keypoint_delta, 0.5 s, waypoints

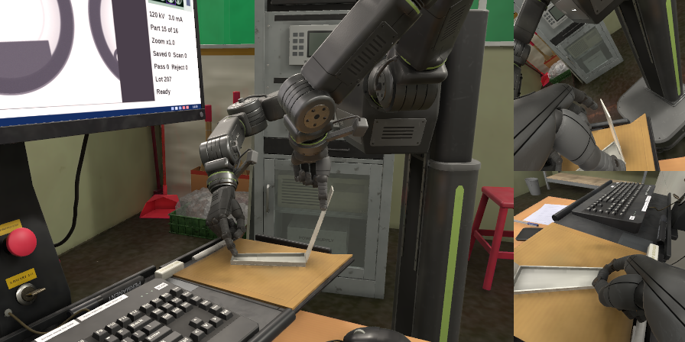R -24 347 851, 55 82 -16, -49 16 -86, 0, tips 28 66 79, 20 88 103, 5 34 54, -8 32 49, -19 32 46. L 117 232 772, 13 99 -2, -9 -1 -100, 50, tips 12 1 104, 14 -86 104, 5 -36 62, -8 -34 55, -18 -33 50. Camera 468, 0 23 97, 100 0 0

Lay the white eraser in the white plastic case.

R475455564501500501501501501t500500500i504504499m500500500r500500500l500500500 L458514484526504535475495521t500501500i499504502m500500499r500500500l500500500
